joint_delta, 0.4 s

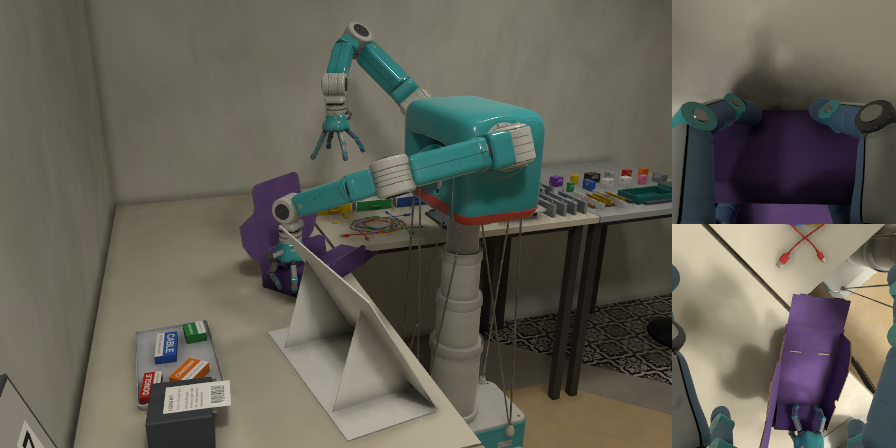R joints 138 70 -123 128 -56 64 153, 332 -229 1114, -2 0 -100, 1 100 0, 126, tips 0 -86 115, 86 0 115, 0 87 114, -77 0 122. L joints 83 17 -97 47 101 -68 -142, 565 99 849, 0 2 -100, 99 -12 0, 61, tips 0 33 123, 30 0 121, 0 -42 123, -42 0 123. Torso joints 486. Base. Camera 888 1508 1538, -28 -90 -34, -95 31 -1

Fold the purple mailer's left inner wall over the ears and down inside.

Ri500500500m500500500r496500498 L500501500502499500502525t500515500i516500502m500490500r468500495 B500500500
